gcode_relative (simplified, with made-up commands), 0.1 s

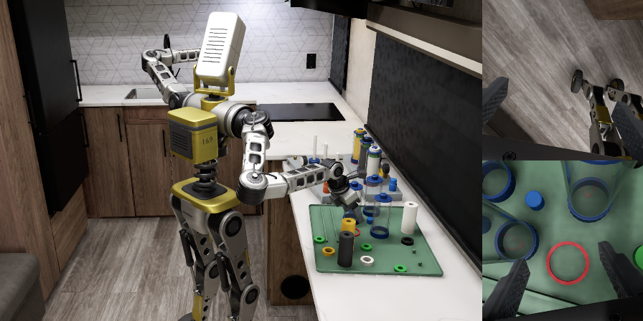R 210 -522 79, 45 -17 -88, -36 -93 0, 74. L 359 395 295, 0 0 -100, 0 -100 0, 110. Base. Camera -1020 -1314 862, 62 69 -38, 74 -67 -1

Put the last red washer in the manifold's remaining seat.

T1 G91 G1 X0.3 Y-0.1 Z-6.5
